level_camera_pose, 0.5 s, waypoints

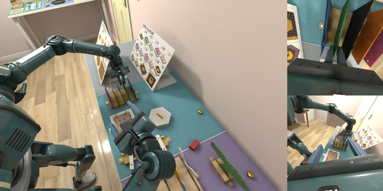R -102 414 281, -52 24 82, 69 -45 57, 82. L -173 636 669, 5 100 1, -92 5 -39, 12. Base. Camera 711, -5 75 66, 100 7 0
R475603320448524582569455557082 L457659417505600501408505461012 B500500500

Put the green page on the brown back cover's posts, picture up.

R466615336439539569540439569082 L457659417505600502408506461000
